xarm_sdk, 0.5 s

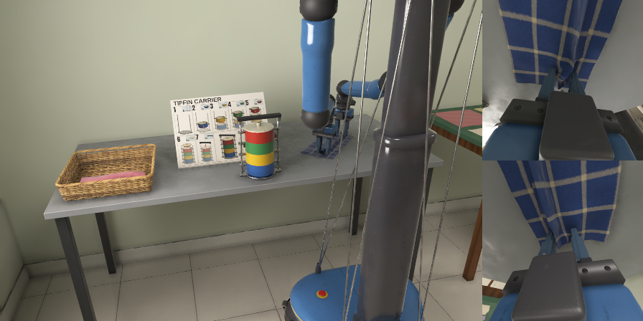R 568 -126 22, 0 0 -100, 71 71 0, 34. L 383 45 20, 1 0 -100, -70 -71 -1, 30. Base. Camera -1115 692 715, 90 -16 -42, -19 -98 -4
right.set_servo_cartesian([567.8, -126.0, 22.5, 180.0, 0.1, 134.9])
right.set_gripper_position(306)
left.set_servo_cartesian([382.9, 44.8, 20.4, -179.6, -0.1, -44.4])
left.set_gripper_position(267)
base.move(0.0, 0.0, 0.0)

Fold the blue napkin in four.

right.set_servo_cartesian([566.3, -127.4, 12.8, 179.8, -0.2, 135.0])
right.set_gripper_position(412)
left.set_servo_cartesian([381.5, 43.9, 11.5, -179.7, -0.2, -44.5])
left.set_gripper_position(382)
base.move(0.1, 0.0, 0.0)
